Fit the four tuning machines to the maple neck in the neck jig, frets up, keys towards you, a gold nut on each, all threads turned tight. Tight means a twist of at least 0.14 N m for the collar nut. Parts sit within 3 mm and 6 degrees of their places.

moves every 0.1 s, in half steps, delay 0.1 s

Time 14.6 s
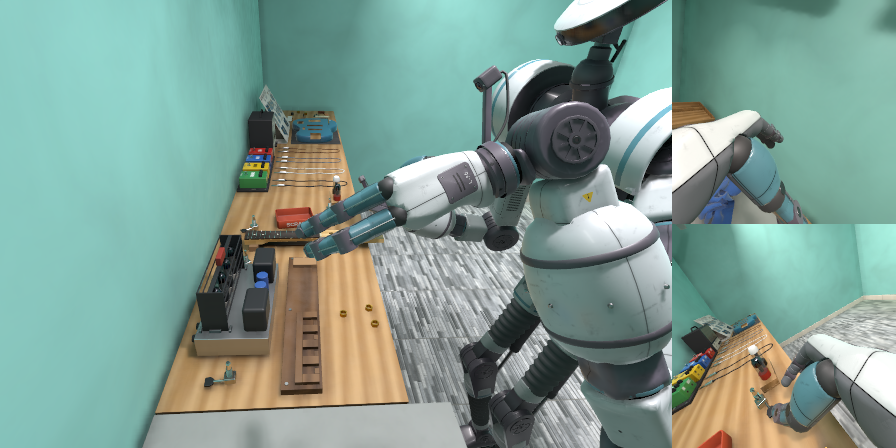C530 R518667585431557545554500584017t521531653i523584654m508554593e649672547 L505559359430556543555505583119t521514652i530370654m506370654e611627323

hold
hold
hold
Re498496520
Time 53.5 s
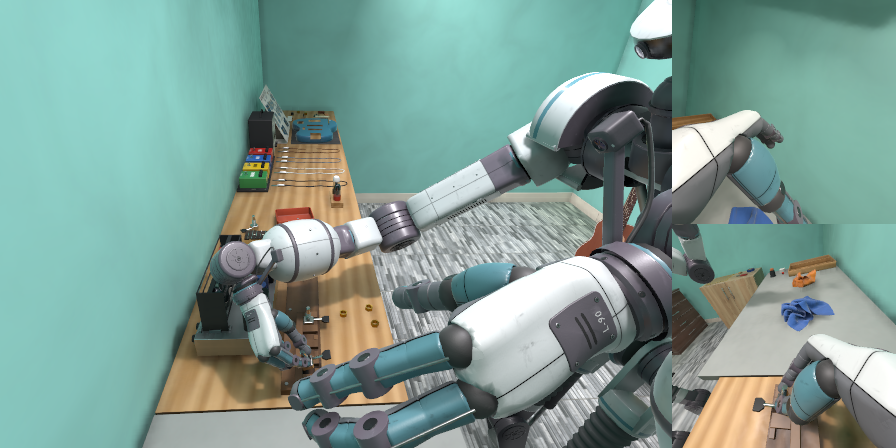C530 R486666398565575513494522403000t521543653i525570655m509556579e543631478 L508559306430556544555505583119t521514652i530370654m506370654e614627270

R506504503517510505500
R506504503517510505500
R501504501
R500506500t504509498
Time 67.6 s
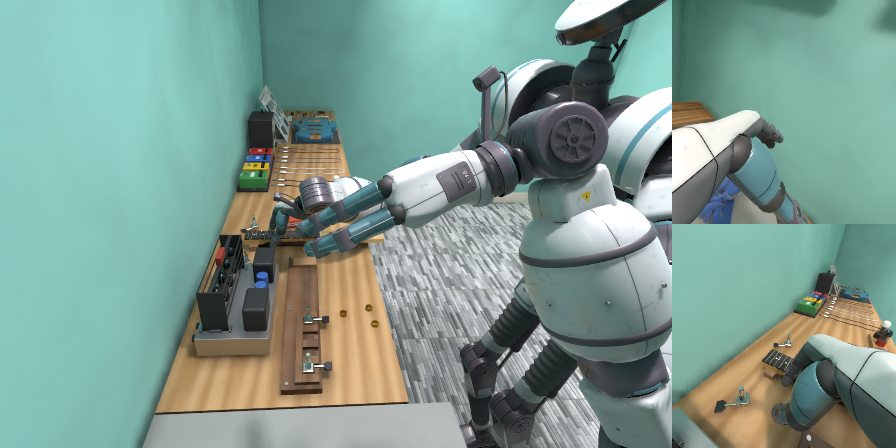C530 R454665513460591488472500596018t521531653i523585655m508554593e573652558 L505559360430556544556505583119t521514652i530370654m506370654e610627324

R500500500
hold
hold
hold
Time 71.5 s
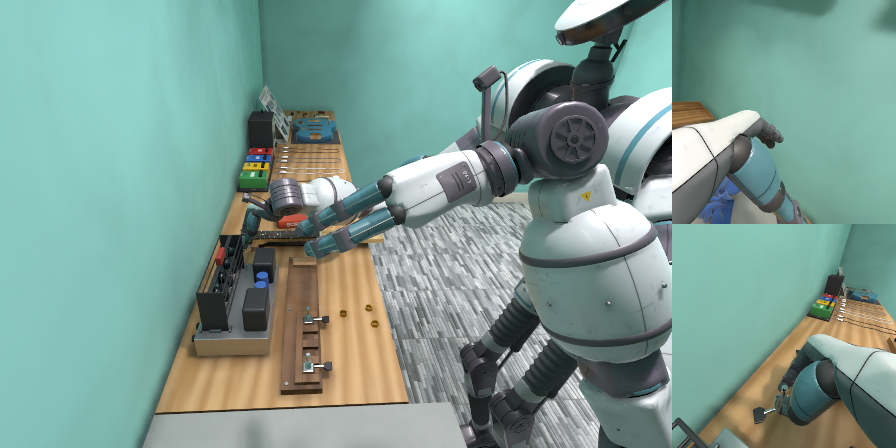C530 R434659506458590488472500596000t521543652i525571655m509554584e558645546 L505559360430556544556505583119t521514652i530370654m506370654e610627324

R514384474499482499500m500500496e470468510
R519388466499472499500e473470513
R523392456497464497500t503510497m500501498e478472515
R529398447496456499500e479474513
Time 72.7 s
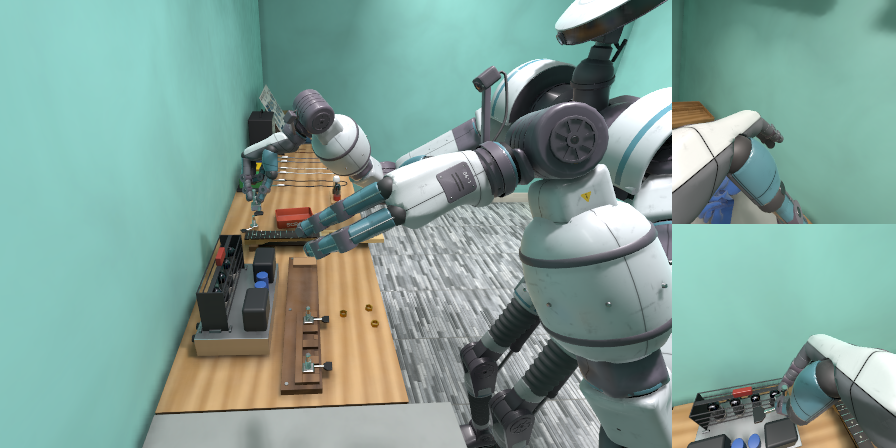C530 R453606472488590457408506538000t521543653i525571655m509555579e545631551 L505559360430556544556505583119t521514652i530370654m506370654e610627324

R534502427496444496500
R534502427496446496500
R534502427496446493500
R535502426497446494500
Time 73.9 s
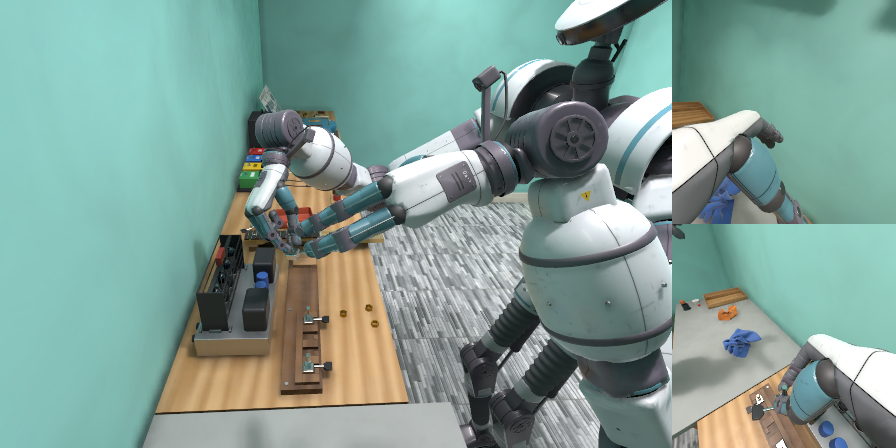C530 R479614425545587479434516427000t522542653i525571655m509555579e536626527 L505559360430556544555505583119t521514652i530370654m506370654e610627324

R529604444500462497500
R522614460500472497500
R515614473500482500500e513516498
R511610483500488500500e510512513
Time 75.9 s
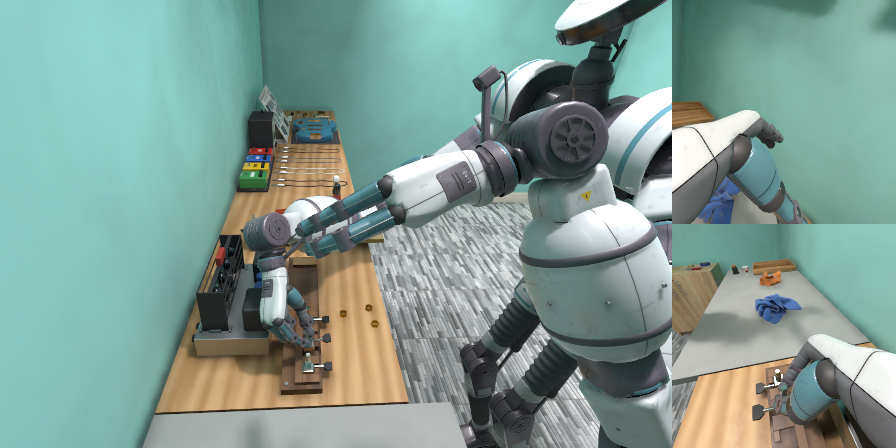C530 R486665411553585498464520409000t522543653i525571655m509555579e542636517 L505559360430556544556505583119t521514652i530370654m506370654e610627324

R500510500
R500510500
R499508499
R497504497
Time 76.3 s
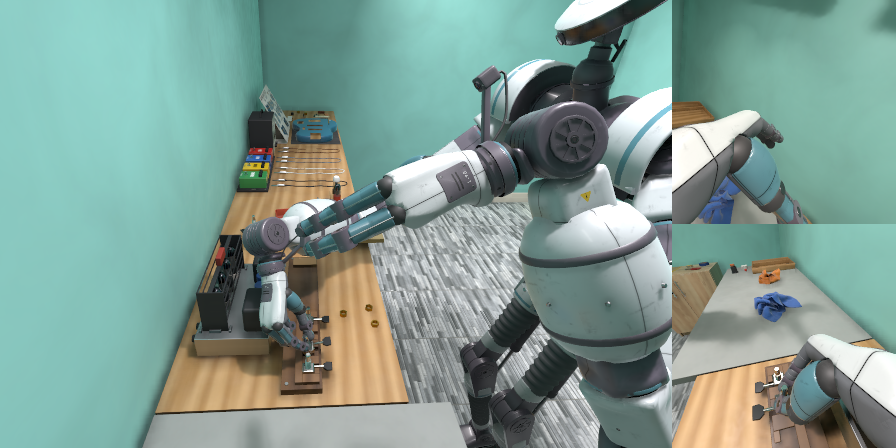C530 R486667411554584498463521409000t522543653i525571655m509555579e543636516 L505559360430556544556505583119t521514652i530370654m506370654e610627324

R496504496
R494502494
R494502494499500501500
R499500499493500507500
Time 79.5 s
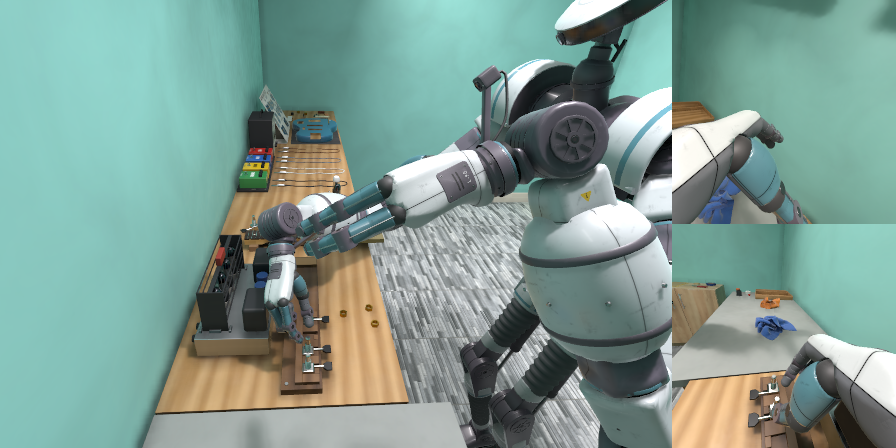C530 R485660413538590480463495407017t522531653i523584655m509554590e549642526 L505559360430556544556505583119t521514652i530370654m506370654e610627324

R497398511500506500500
R495382523500514500500
R491370538501522499500m500500501
R487374560501534499500
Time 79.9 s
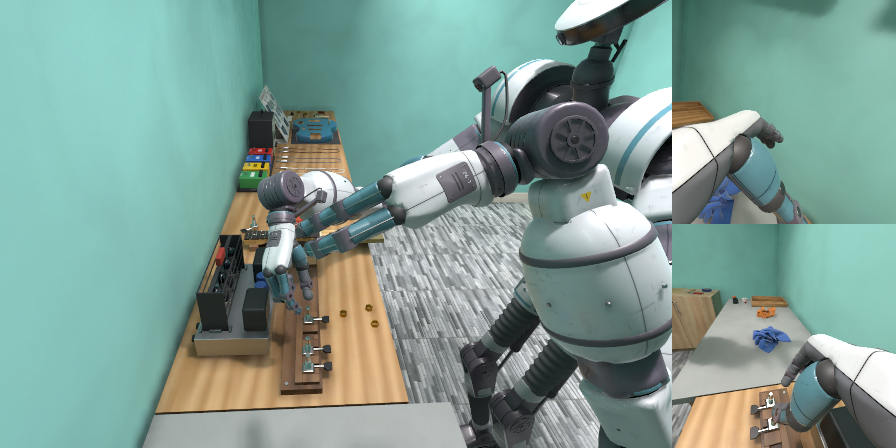C530 R484637416537590478458495410017t521532653i523584655m509554592e544636529 L505559360430556544556505583119t521514652i530370654m506370654e610627324

R483384578501546499500
R478406601501560499500
R475426615501568499500
R474456622501574499500
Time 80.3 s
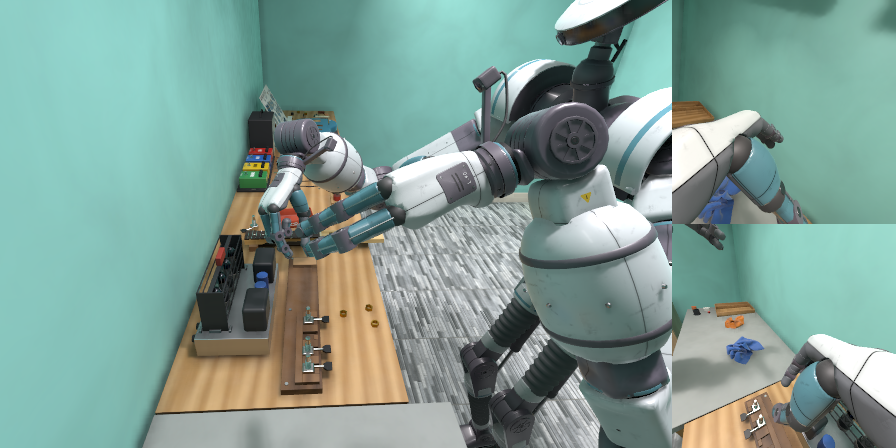C530 R480612432528590467430496429017t521532653i523584655m509554593e542630542 L505559360430556544556505583119t521514652i530370654m506370654e610627324

R474478622501576499500
R474494622503576500500
R474500622503576500500
R475504621501576499500
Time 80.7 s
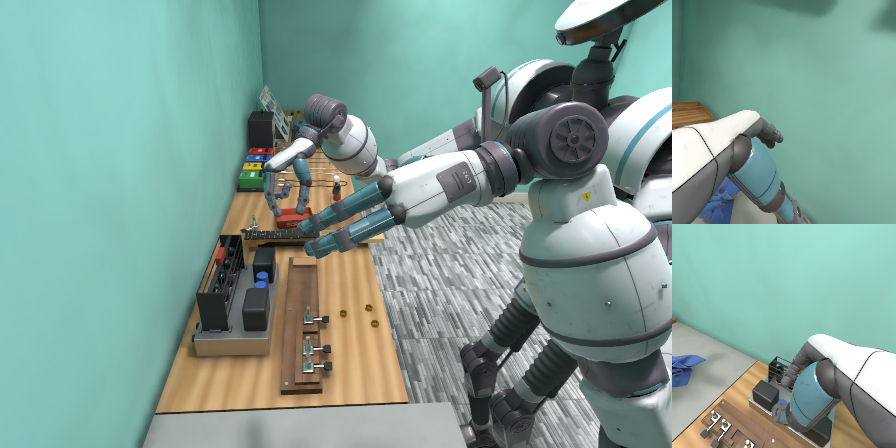C530 R475605455510590458404497471017t521532653i523584655m509554593e550631560 L505559360430556544556505583119t521514652i530370654m506370654e610628324

R475504621503576497500
R472504621504576499500
R472504618504576499500
R472504618504576499500
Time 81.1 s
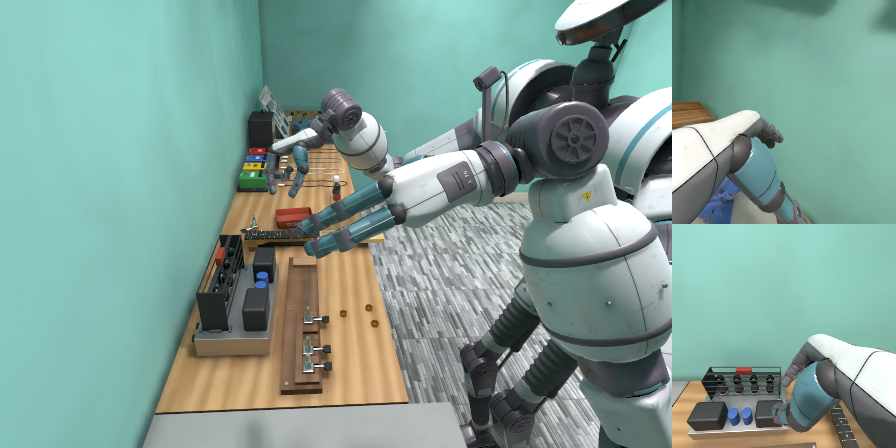C530 R468605484484590459406498534017t521532653i523584655m509554593e556632568 L505559360430556544556505583119t521514652i530370654m506370654e610627324

R472504612503574497500
R479506585503558497500e492490500
R485506555504538499500
R488506541504528499500e490486507
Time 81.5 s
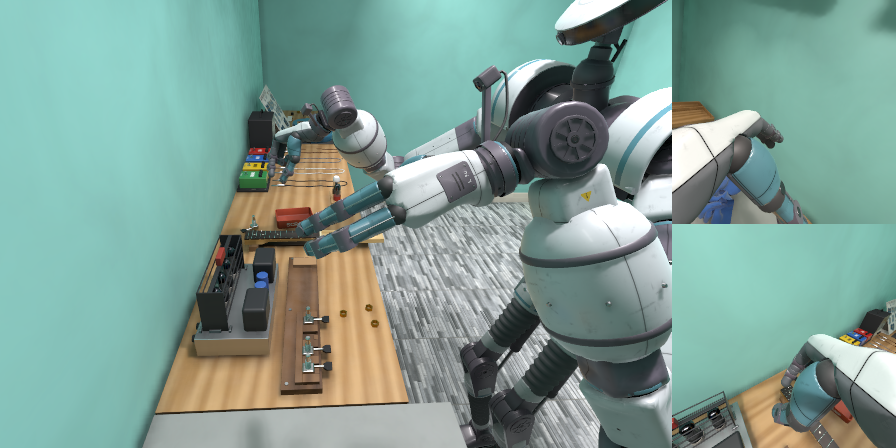C530 R462605508467590471434500575017t521532653i523584655m509554593e556632570 L505559360430556544556505583119t521514652i530370654m506370654e610627324

R488504536503526497500e487450543
R488502538501526499500e482402585
R488504550501530499500e483374601
R487524562500540497500e488366594
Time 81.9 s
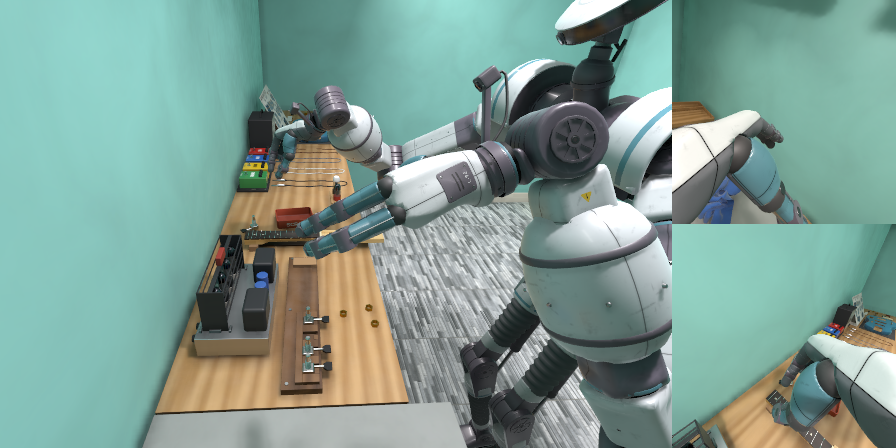C530 R459605516462590480451499587017t521532653i523584655m509554593e554620579 L505559360430556544556505583119t521514652i530370654m506370654e610627324

R483526572499546499500e487362577
R480538581499550499500e490374557
R478564590497558497500e489402534
R476586594499560499500e489434514
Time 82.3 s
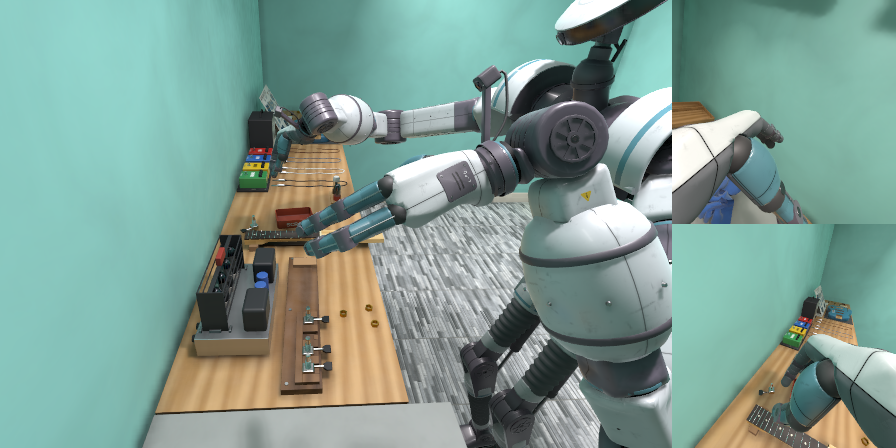C530 R456612532458590494482499598017t521532653i523584655m509554593e551593596 L505559360430556544556505583119t521514652i530370654m506370654e610627324

R479608585500554497500e491482497
R481620568499544499500e493524485
R488628547500532500500e497546480
R492628531500522500500e501550479
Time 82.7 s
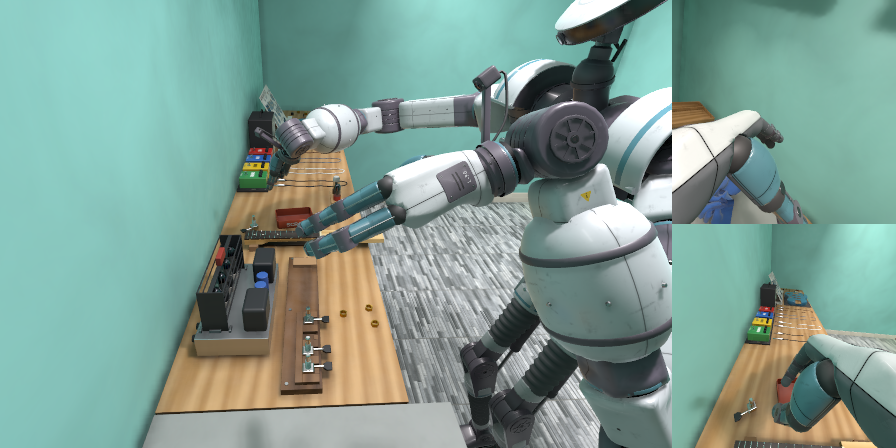C530 R451634551459591509522500597017t521532653i523584655m509554593e550587596 L505559360430556544556505583119t521514652i530370654m506370654e610627324

R495614517500512500500e504552479
R500598508500506500500e505550480
R503582503
R500556500501500501500
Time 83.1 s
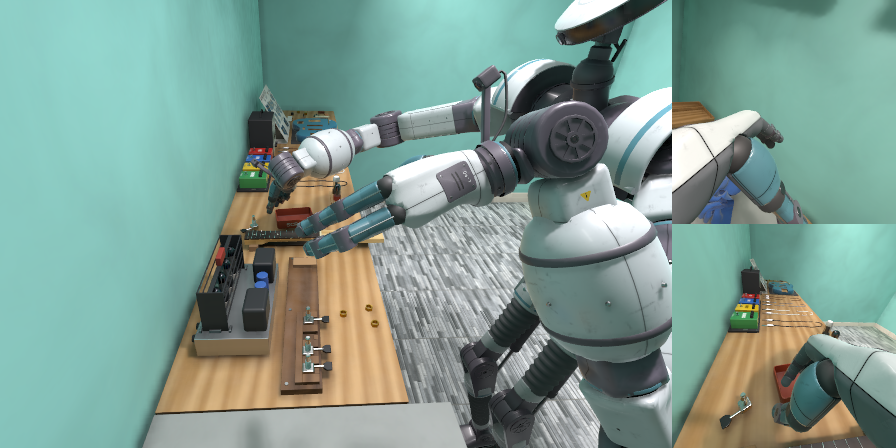C530 R450659556461591514534500594017t521532653i523584655m509554593e550598592 L505559360430556544556505583119t521514652i530370654m506370654e610627324

R500530500
hold
hold
hold
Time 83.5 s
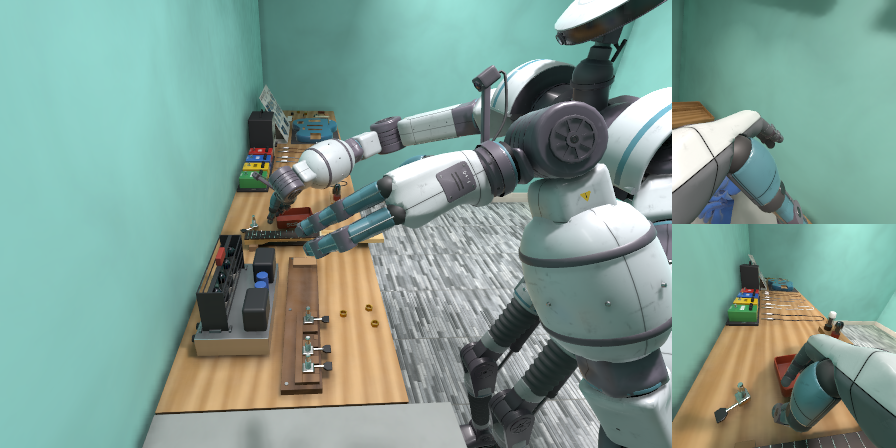C530 R450666557461591515534500594017t521532653i523584655m509554593e551601590 L505559360430556544556505583119t521514652i530370654m506370654e610627324

hold
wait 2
R483508506
R462516513
R447522518499502501500
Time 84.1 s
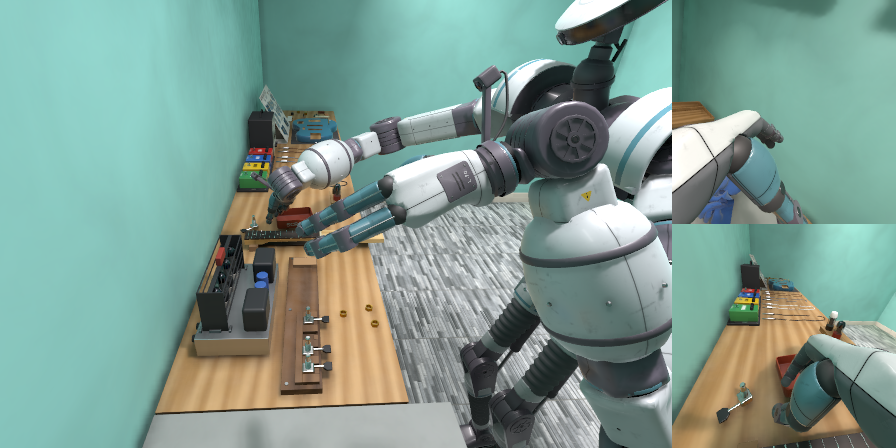C530 R447667557461591514534500594017t521532653i523584655m509554593e550602590 L505559360430556544556505583119t521514652i530370654m506370654e610627324

R438524521e474502467
R440524519
R448518519
R462516513
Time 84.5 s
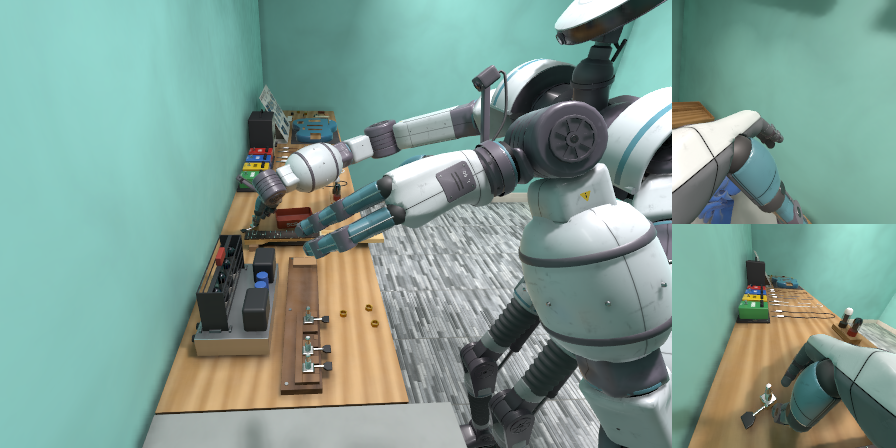C530 R435672561461591514535501594017t521532653i523584655m509554593e545603583 L505559360430556544556505583119t521514652i530370654m506370654e610627324

R473510510
R483504506
hold
R500500500
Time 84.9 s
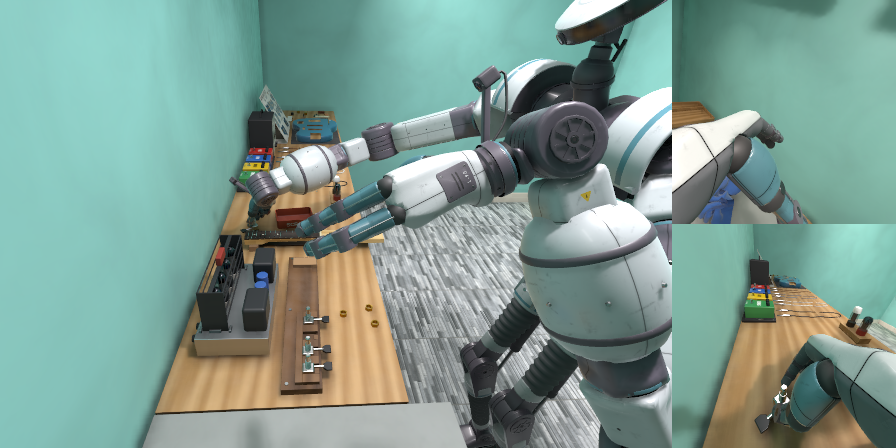C530 R430674563460591514535500594017t521532653i523584655m509554593e542604578 L505559360430556544556505583119t521514652i530370654m506370654e611627324

hold
hold
hold
Rt500503500i500495500
Rt500504500i500494500
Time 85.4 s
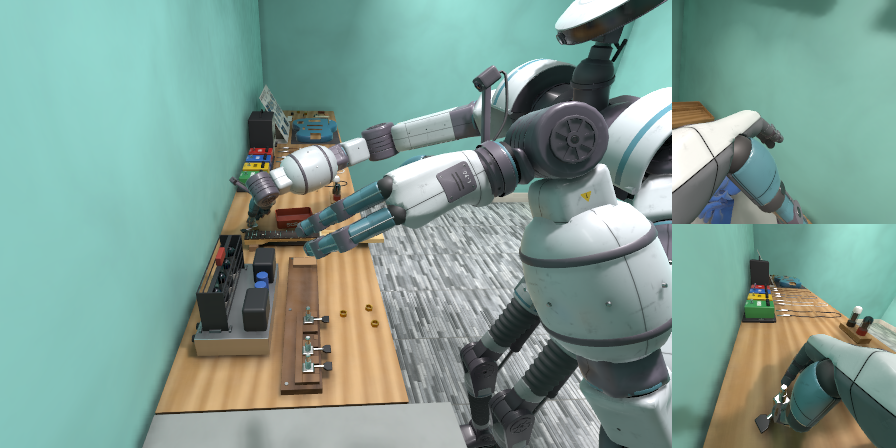C530 R430674563460591514535501594017t521532653i523584655m509554593e542604578 L505559360430556544556505583119t521514652i530370654m506370654e611627324

Rt500504500i500493500
Rt500504500i501493500
Rt500504500i501493500
Ri501493499
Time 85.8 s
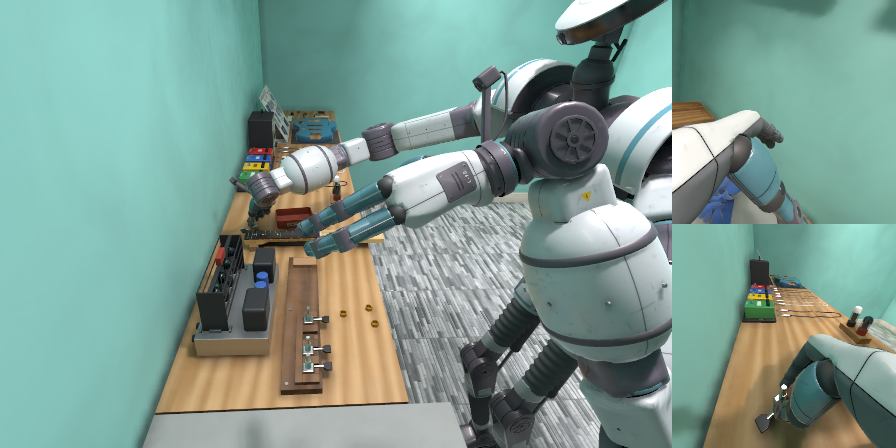C530 R430674563460591514535501594007t521537653i524575655m509554593e542604578 L505559360430556544556505583119t521514652i530370654m506370654e611627324

Rt500504500i501493500
Rt500504500i501494500
Rt500501500i500499499
Rt501504498i501495497m500500498
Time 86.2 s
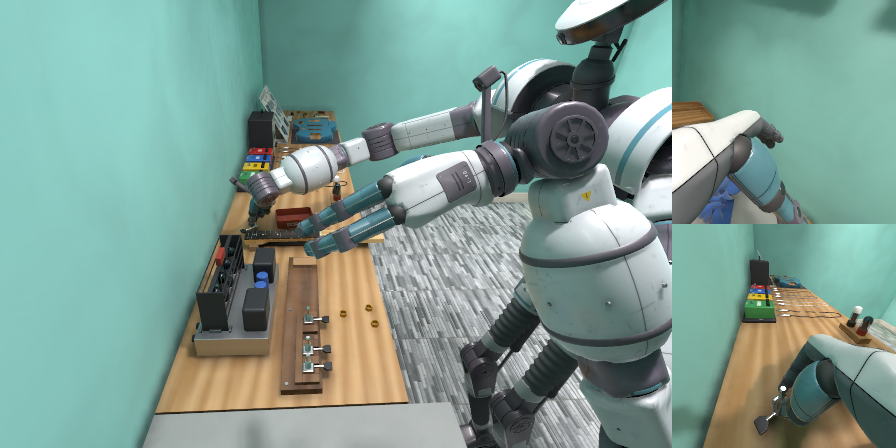C530 R430674563460591514535501594002t521540653i524570656m509554593e542604578 L505559360430556544556505583119t521514652i530370654m506370654e611627324

Rt501509497i501492496m500499496
Rt501510497i502490497
R500488500m500500496
R500468500m500500496
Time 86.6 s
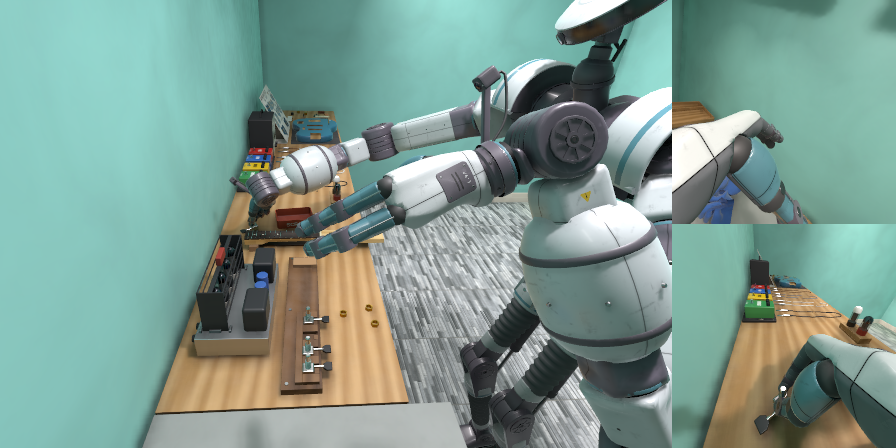C530 R430674563460591514535500594000t521540653i525569655m509553589e542604578 L505559360430556544556505583119t521514652i530370654m506370654e611627324

R501444499i501491497m500500496
R504428496500498500500m500500496e499468521
R514416488500492500500e506462534
R531408474499484499500m500500496e516462546
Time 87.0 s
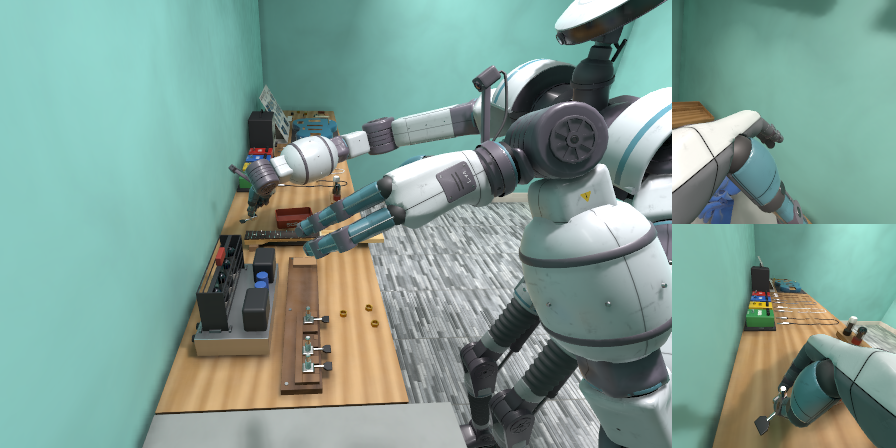C530 R431662563460590514533500594001t521540653i525569655m509554584e543600581 L505559360430556544556505583119t521514652i530370654m506370654e611627324

R550416459499476499500e529466556
R568432444497466500500m500501497e541470562
R581452431496460499500e546476561
R586472425494456497500e548482557
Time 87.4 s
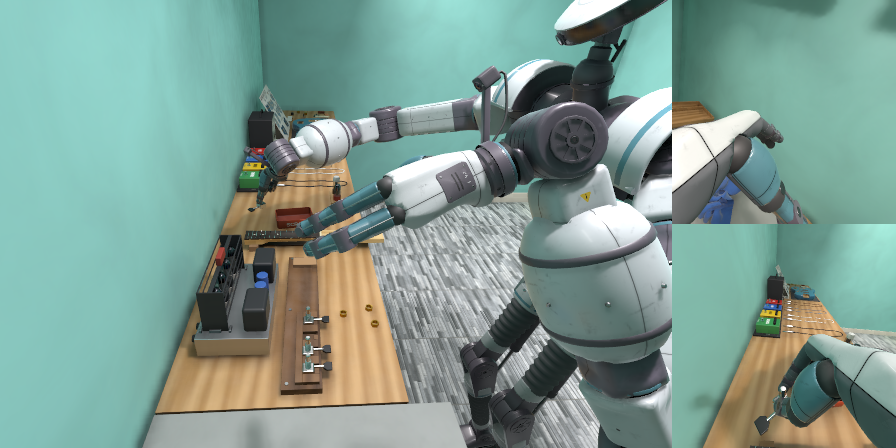C530 R442645552457590504513501599001t521540653i525569655m509554580e549592593 L505559360430556544556505583119t521514652i530370654m506370654e610627324

R588490421494452497500m500501498e546486550
R588498418494450497500e545486543
R585502415494450497500e537488536
R583502414494448497500e532488531
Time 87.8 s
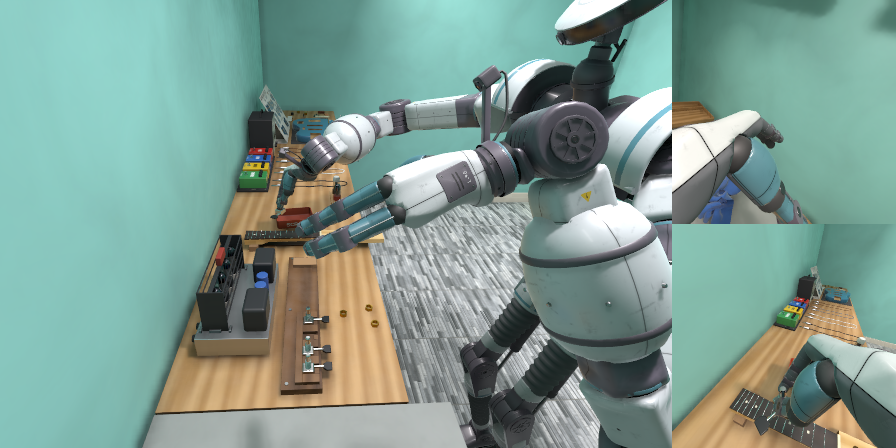C530 R461642534460591487478504598001t521540653i525569655m509556578e558589603 L505559360430556544556505583119t521514652i530370654m506370654e610627324

R580504411496446496500e527492524
R573500407496446496500e522492518
R566502405496446496500e514494511
R560504403494444494500e506498506
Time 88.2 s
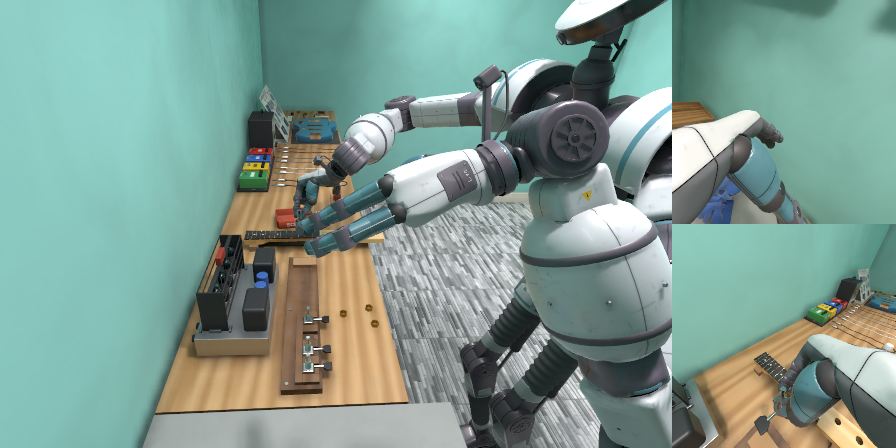C530 R478643514469591472443506582001t521540653i525569655m509556578e564587608 L505559360430556544556505583119t521514652i530370654m506370654e610627324

R551500401494444494500
R542502402496444496500
R534498402496444496500e484504485
R527502401497446494500e474504478
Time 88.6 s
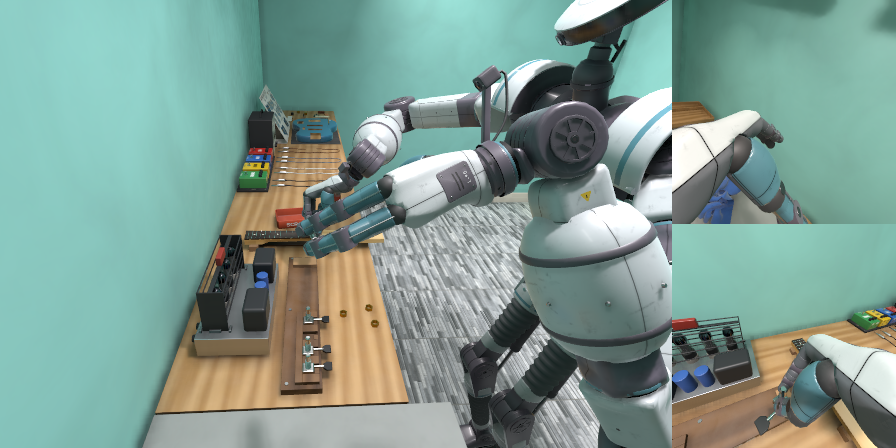C530 R489643493486591461416509553001t521540653i525569655m509556578e563588608 L505559360430556544556505583119t521514652i530370654m506370654e610627324

R518500398496446496500e467506471
R511502397496444496500e461510463
R502502397497444494500e455510454
R495500395497446494500e448508444
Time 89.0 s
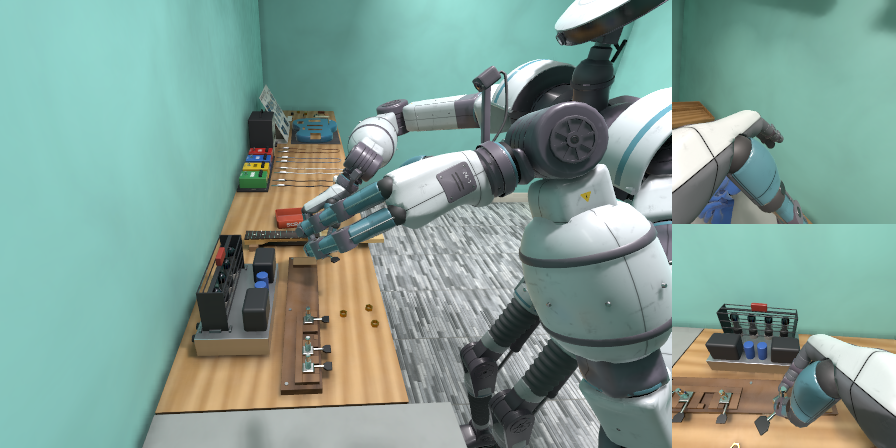C530 R493643472506591459402513516001t521540653i525569655m509556578e556589601 L505559360430556544556505583119t521514652i530370654m506370654e610627324

R490498393499446496500e441506435
R484502393499446496500e438508426
R478500393499446496500e436504416
R474500392500446497500e436502408
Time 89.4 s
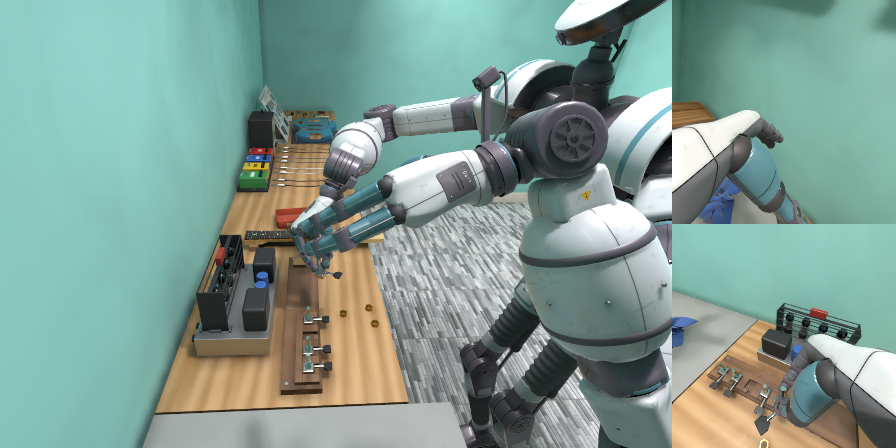C530 R492643449525591466404517476001t521540653i525569655m509556578e543591587 L505559360430556544555505583119t521514652i530370654m506370654e610627324

R474510394500448497500e439504399
R476530399500450497500
R480552420500462497500
R488574452500478500500
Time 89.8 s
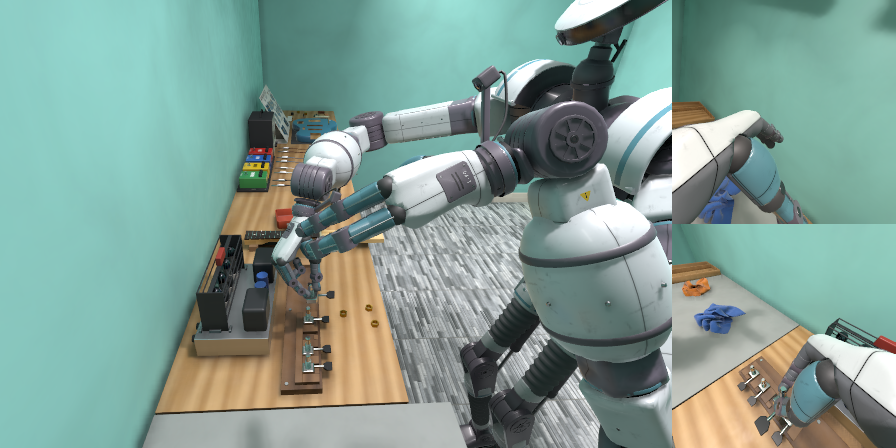C530 R487647428538590479421520442001t521540653i525569655m509556578e530592566 L505559360430556544555505583119t521514652i530370654m506370654e610627324

R495580482499490501500
R500570497t502510498e507528490
R499546501
R500520500
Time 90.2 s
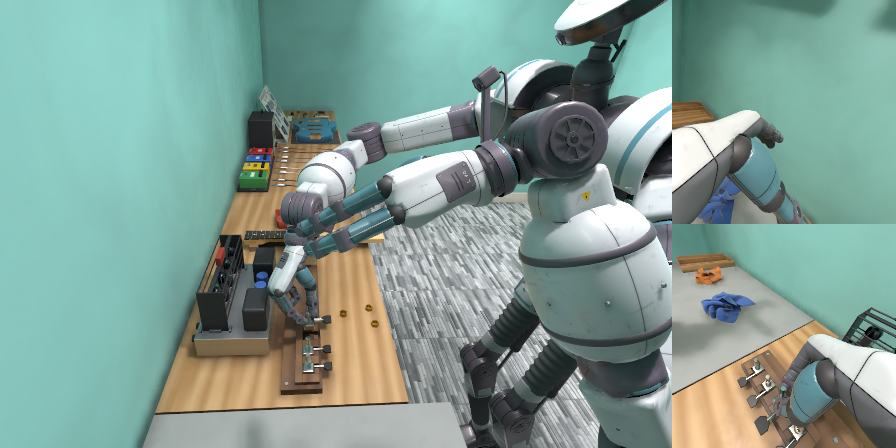C530 R486662424539590482425520437001t521540653i525569655m509556578e529599558 L505559360430556544556505583119t521514652i530370654m506370654e610627324

hold
R500502500
hold
hold
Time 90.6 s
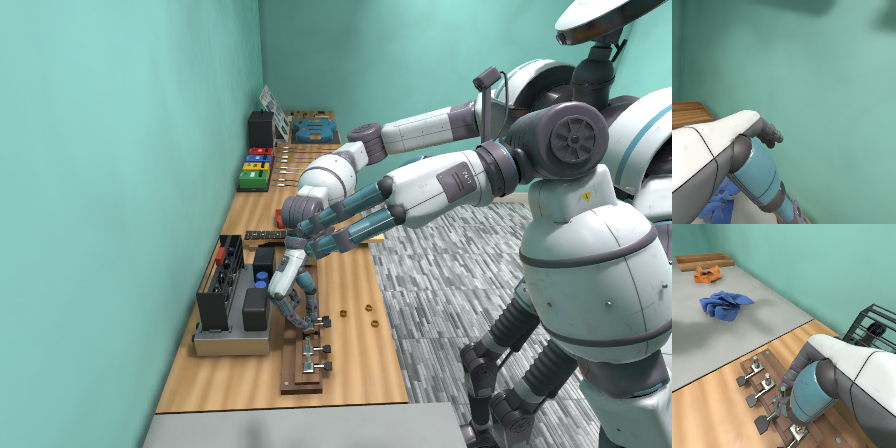C530 R486664424539590481425519437001t521541653i524569655m509556578e529600558 L505559360430556544556505583119t521514652i530370654m506370654e610627324

hold
hold
hold
R500502497503500500500
R499506496506498500500
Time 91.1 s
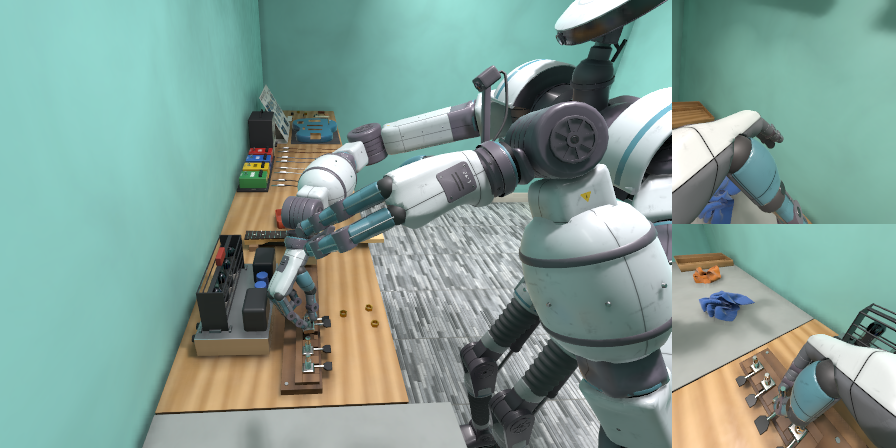C530 R486664424539590481425520437001t521541653i524569655m509556578e529600558 L505559360430556544556505583119t521514652i530370654m506370654e610627324

R500508494508496500500
R500510492508494500500
R498508493
R499510499
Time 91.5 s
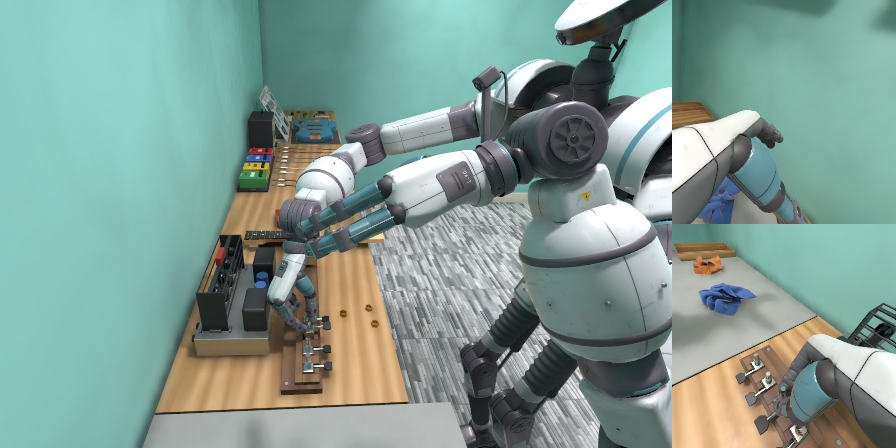C530 R486666423540591487427523436001t521541653i524569655m509556578e528599554 L505559360430556544556505583119t521514652i530370654m506370654e610627324

R500508500501500501500
R500508500
R497504497
R499504496
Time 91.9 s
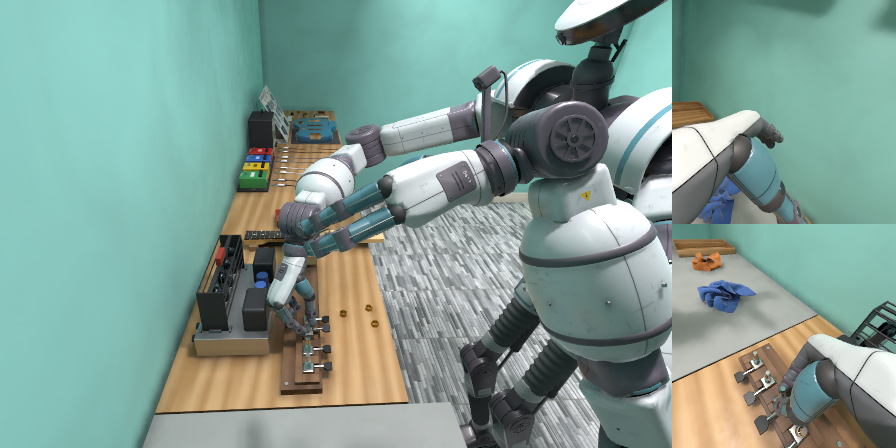C530 R485668423539591488427523436001t521541653i524569655m509556578e528600553 L505559360430556544556505583119t521514652i530370654m506370654e610627324

R498502493
R497502494
R499502499493500502500
R500502506485500505500
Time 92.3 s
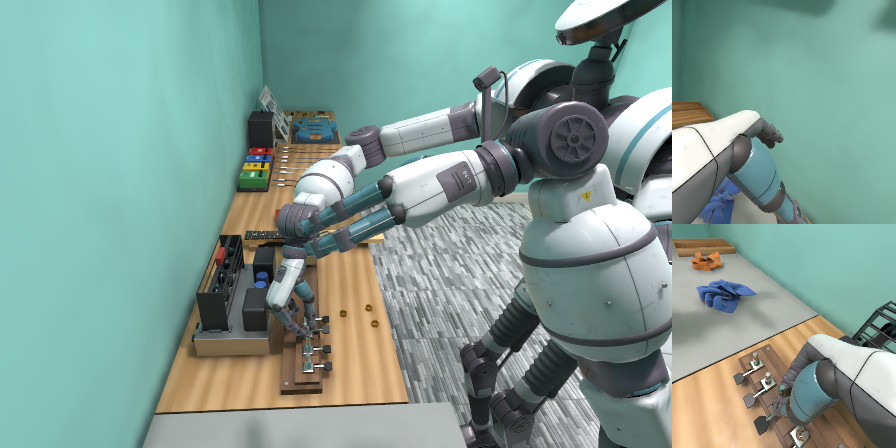C530 R485668422539591488427523436001t522540653i524569655m509556578e527600552 L505559360430556544556505583119t521514652i530370654m506370654e610627324

R503504511482500507500
R503504511482502507500
R503506508483502506500
R504506507485500505500
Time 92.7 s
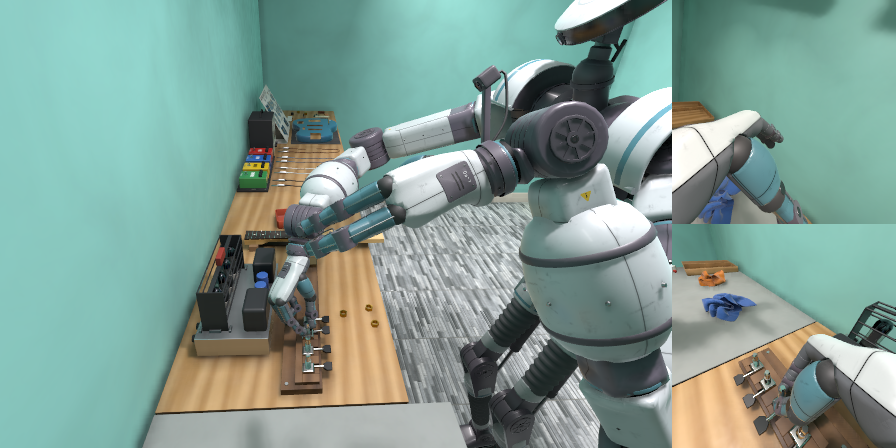C530 R485669423535591476426511434001t522540653i524569655m509556578e531604558 L505559360430556544556505583119t521514652i530370654m506370654e610627324

R503504506487500504500
R503506506492500503500
R501506504493500502500
R503508503
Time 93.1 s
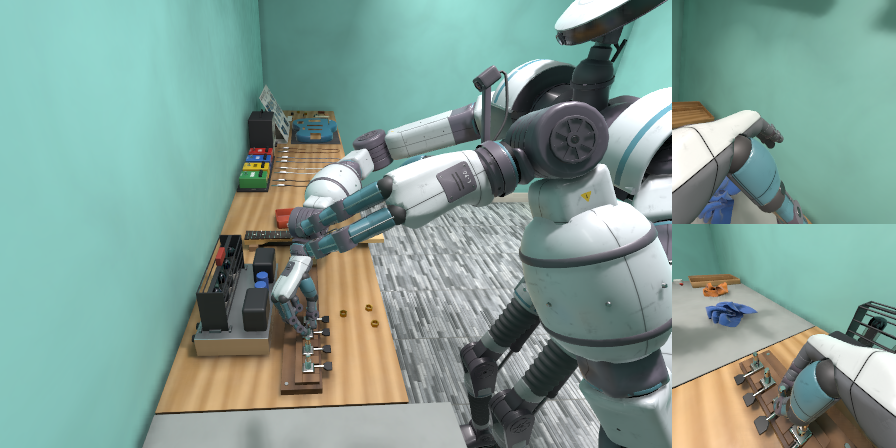C530 R486670424532590469426504433001t522541653i524569655m509556578e535607563 L505559360430556544556505583119t521514652i530370654m506370654e610627324

R501504501497500500500
hold
R500502500
hold
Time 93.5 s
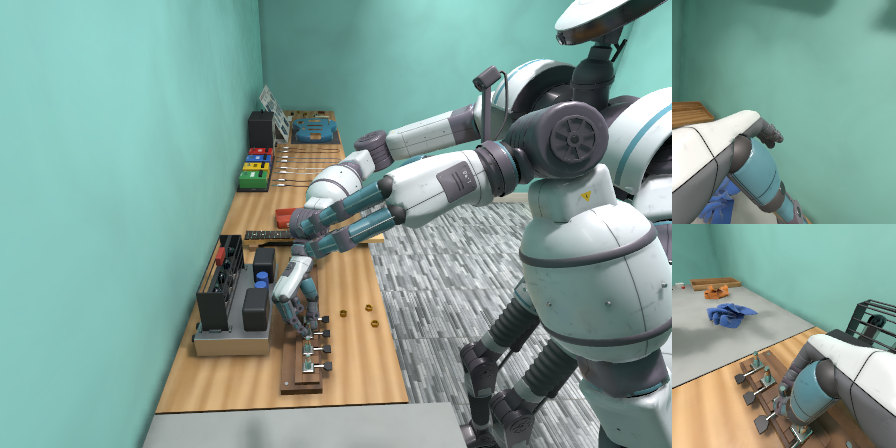C530 R486670425532589468426502433001t522540653i525569655m509556578e536608564 L505559360430556544556505583119t521514652i530370654m506370654e610627324

Rt501508498i501493498
R501502499500498500500t501503499i501497499
Rt500499500i500501500
hold
